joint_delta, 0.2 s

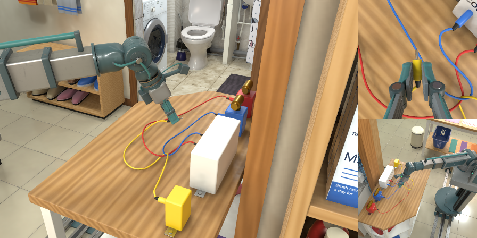R joints -38 96 71 80 4 -70 -10, 596 447 88, 29 32 -90, 74 -68 0, 11. Torso joints 603. Base. Camera 946 -308 575, -34 79 -51, 91 41 2

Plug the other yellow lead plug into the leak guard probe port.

R507501496496444502630489 B500500500
